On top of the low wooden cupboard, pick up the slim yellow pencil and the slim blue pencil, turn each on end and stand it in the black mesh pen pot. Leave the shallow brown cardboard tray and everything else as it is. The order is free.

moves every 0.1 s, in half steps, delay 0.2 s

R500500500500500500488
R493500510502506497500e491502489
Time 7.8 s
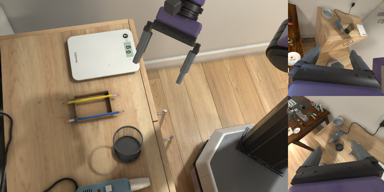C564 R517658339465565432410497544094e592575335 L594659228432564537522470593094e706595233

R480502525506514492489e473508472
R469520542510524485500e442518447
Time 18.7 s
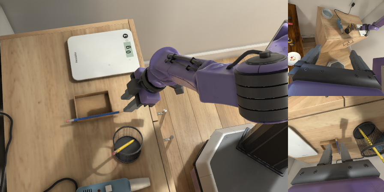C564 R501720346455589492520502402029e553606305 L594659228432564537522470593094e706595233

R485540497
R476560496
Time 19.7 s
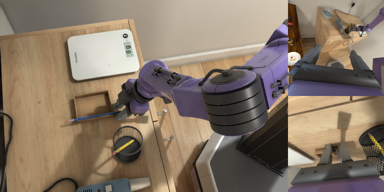C564 R495734345454589492521502402029e544619304 L594659228432564537522470593094e706595233

R500500500500500500471
hold
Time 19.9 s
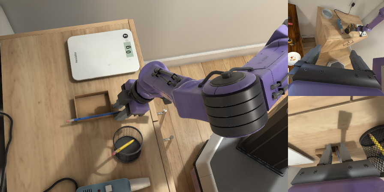C564 R495734345454589492521502402029e544619304 L594659228432564537522470593094e706595233

hold
hold
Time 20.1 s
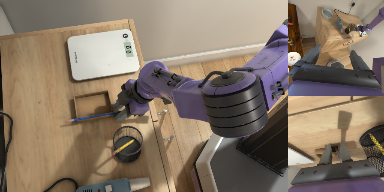C564 R495734345454589492521502402007e544619304 L594659228432564537522470593094e706595233

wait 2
R501482498494502498500
R501460496487508498500
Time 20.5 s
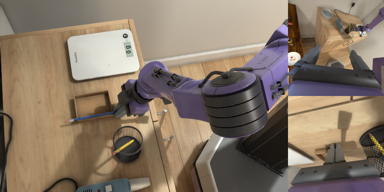C564 R495734345454589492521502402006e544619304 L594659228432564537522470593094e706595233

R498430492476516496500
R500408486466522493500
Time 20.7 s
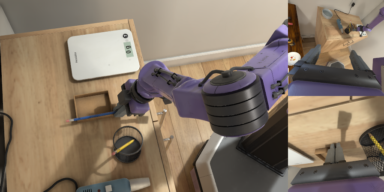C564 R495732345455589490520500402006e545617305 L594659228432564537522470593094e706595233

R500390478461524490500
R500382471457526488500
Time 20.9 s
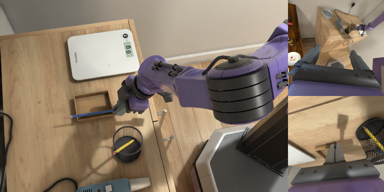C564 R495725344455588486514491401006e546609310 L594659228432564537523470593094e706595233

R497380462459526486500e568394571
R496380453457526485500e576410560
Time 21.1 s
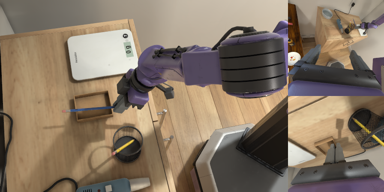C564 R495716342457588478507479402006e550598317 L594659228432564537523470593094e706595233

R495382443458526483500
R496386436458526483500
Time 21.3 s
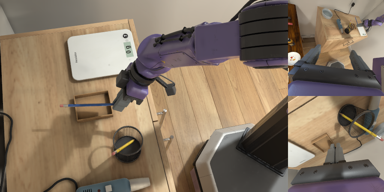C564 R495706338458586471498468405006e556590322 L594659228432564537523470593094e706595233

R494392428459526482500
R493396422459524479500e565468508
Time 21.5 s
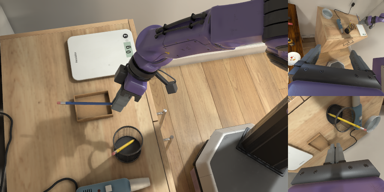C564 R494694332460584463487454412006e562585326 L594659228432564537523470593094e706595233

R493404412460524477500e556482490
R493412405461522475500e544494475
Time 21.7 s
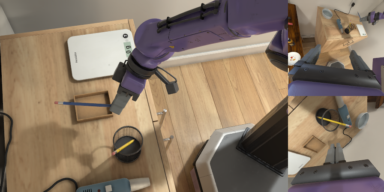C564 R494687327462582457480448417006e568581328 L594659228432564537523470593094e706595233

R491428401462522474500e530498477
R492444407461522473500e515498493
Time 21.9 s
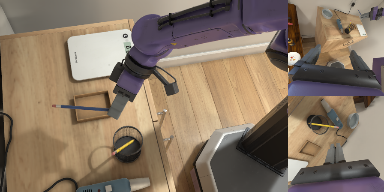C564 R493680320464579451471441425006e573581326 L594659228432564537523470593094e706595233

R493462422462522471500e495496514
R496478439461524468500e485500514
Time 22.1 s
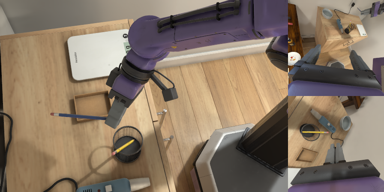C564 R493674311467577445462436433006e575581324 L594659228432564537522470593094e706595233

R498490464462538459500e484502506
R498496482464556446500e491502503
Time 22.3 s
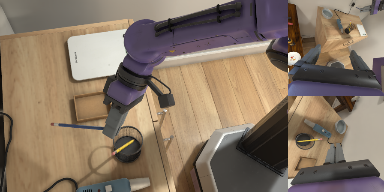C564 R492672306470573439452433443006e574580326 L594659228432564537522470593094e706595233

R499498494465574432500e495498511
R501500498464586422500e498496513
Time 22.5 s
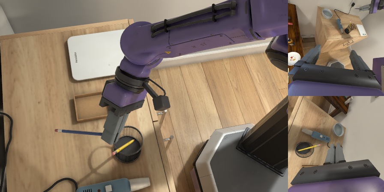C564 R492671304471571435437435458006e573581325 L594659228432564537522470593094e706595233

R502500501463592416500e501500498
R502500501463592416500e501500496
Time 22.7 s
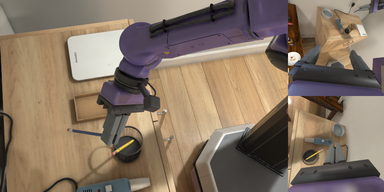C564 R492671303471570435417448481006e572580327 L594659228432564537522470593094e706595233

R500500500466582426500
R500500500472568439500
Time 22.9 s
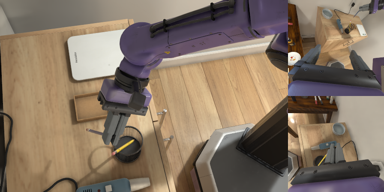C564 R492671303471570435405469509006e572580326 L594659228432564537522470593094e706595233

R500500500481544460500
hold
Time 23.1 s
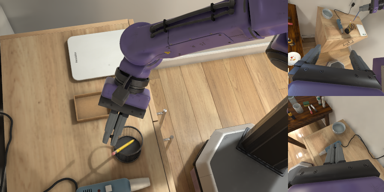C564 R492672303471570435406490531006e572580327 L594659228432564537522470593094e706595233

hold
hold
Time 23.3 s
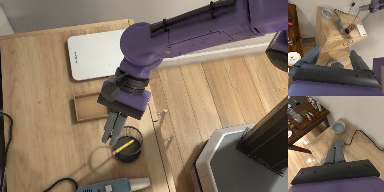C564 R492671303471570435409499540006e572580328 L594659228432564537523470593094e706595233

hold
R502524504500500500500e486508495
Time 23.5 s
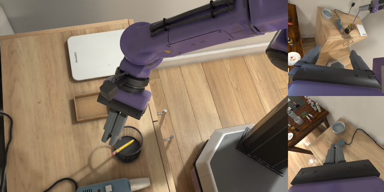C564 R492671303471570435409500541006e572580328 L594659228432564537522470593094e706595233

R505550511e469514496
R507580517e448522498
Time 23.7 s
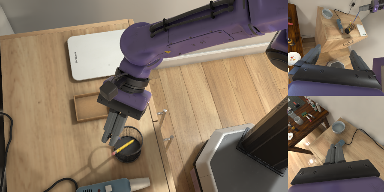C564 R492672303471570435409500541006e572580328 L594659228432564537522470593094e706595233

R508596520e436526502
R510606524e424534504
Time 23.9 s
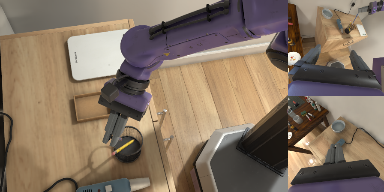C564 R493680305471570435409500541006e568581328 L594659228432564537523470593094e706595233

R511606522501502498500e423538505
R510590521e433536505
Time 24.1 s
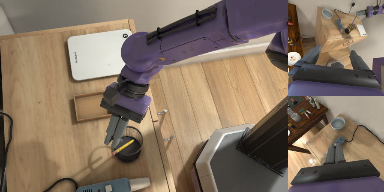C564 R493686306471570435409500541006e562584328 L594659228432564537522470593094e706595233

R507568515e449530504
R505540511
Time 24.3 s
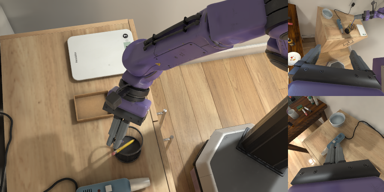C564 R494695308471570435409500541006e556587329 L594659228432564537522470593094e706595233

R504522505500500500516
hold
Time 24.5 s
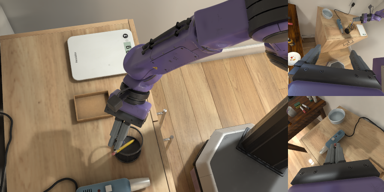C564 R495699309471571435409500542006e552589329 L594659228432564537522470593094e706595233

hold
hold
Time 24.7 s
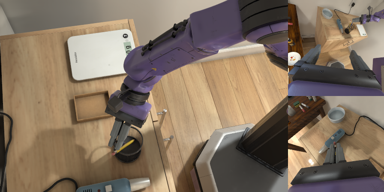C564 R495700309471570435409500541022e552590329 L594659228432564537522470593094e706595233

hold
hold
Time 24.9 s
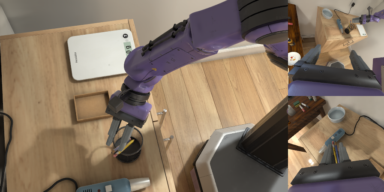C564 R495700309471570435409500541022e551590329 L594659228432564537522470593094e706595233

R506474516
R514444532500500500506
R519408542e574450512
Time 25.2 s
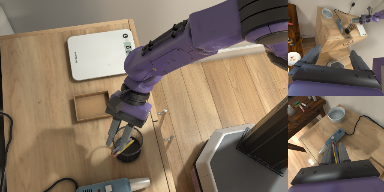C564 R495700309471571435409501541022e552590329 L594659228432564537522470593094e706595233

R522384542500500500503e593450499
R518370534e604460477
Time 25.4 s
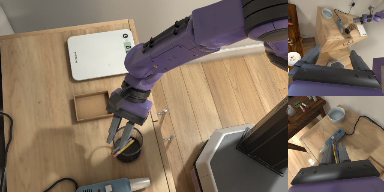C564 R496696312471571435409500542028e557586331 L594659228433564537522470593094e706595233

R513366526e600476455
R507382517e584492449
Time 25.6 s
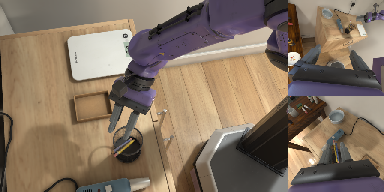C564 R498686316471570435409500542030e566582330 L594659229432564537523470593094e706595233

R505404511e564496464
R502440504
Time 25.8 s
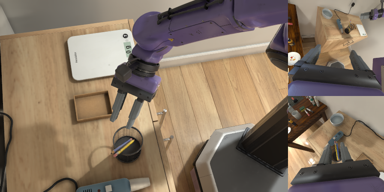C564 R499675318470570435409500542030e573580326 L594659228432564537523470593094e706595233

hold
hold
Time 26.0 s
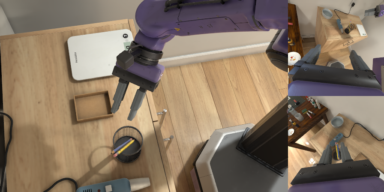C564 R499667319471571436409500542030e578580324 L594659228432564537523470593094e706595233

hold
hold
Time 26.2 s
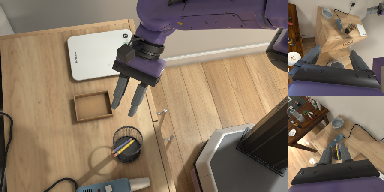C564 R499665319471571436409500542030e578580324 L594659228432564537523470593094e706595233

hold
hold
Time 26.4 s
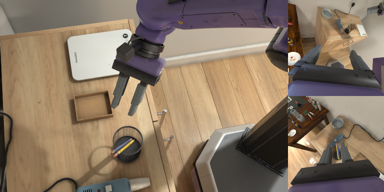C564 R499665319471571435409500542030e578580324 L594659228432564537522470593094e706595233

hold
hold
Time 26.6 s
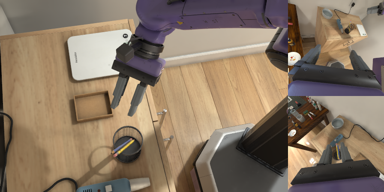C564 R499665319471571435409500542030e578580324 L594659228432564537522470593094e706595233

hold
hold
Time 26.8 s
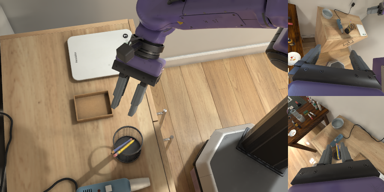C564 R499665319471571435409500542030e578580324 L594659228432564537523470593094e706595233

hold
hold
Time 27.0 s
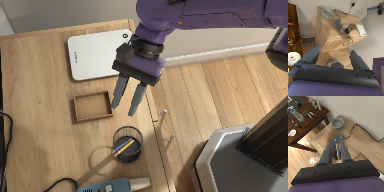C564 R499665319471571435409501542030e578580324 L594659228432564537522470593094e706595233

hold
hold
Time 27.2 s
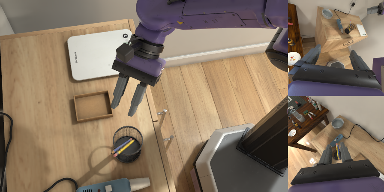C564 R499665319471571435409500542030e578580324 L594659228432564537522470593094e706595233

done
